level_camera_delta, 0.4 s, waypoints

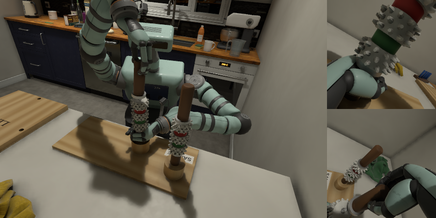R -47 161 431, 0 100 0, 57 1 -82, 22, tips 14 22 104, 18 58 105, 4 57 104. L -93 404 462, -98 17 8, 8 0 100, 0, tips 16 -50 92, 18 -32 63, 5 -27 63. Base. Camera 1360, 5 54 84, 100 -8 0

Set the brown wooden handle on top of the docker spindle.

R498502514501500496485t502520493i499484495m500495498 L501500499500501499500t504481485i499502496m500500497 B500500500
